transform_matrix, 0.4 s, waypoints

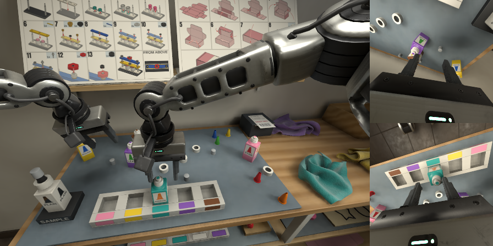R 394 11 131, 1 0 -100, 3 100 0, 53. L 519 188 162, 34 -14 -93, -5 98 -17, 59. Base. Camera 129 -11 452, 84 -11 -53, -13 -99 0
right matrix: -1.000 0.029 0.005 0.394 0.029 1.000 0.000 0.011 -0.005 0.000 -1.000 0.131; gripper: 0.053
left matrix: -0.937 -0.049 0.345 0.519 -0.104 0.985 -0.141 0.188 -0.332 -0.168 -0.928 0.162; gripper: 0.059
base: 0.000 0.000 0.000

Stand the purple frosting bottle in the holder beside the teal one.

right matrix: -0.969 0.246 0.007 0.381 0.246 0.969 0.000 -0.096 -0.007 0.002 -1.000 0.137; gripper: 0.045
left matrix: -0.915 0.226 0.335 0.530 0.212 0.974 -0.078 0.132 -0.344 0.000 -0.939 0.127
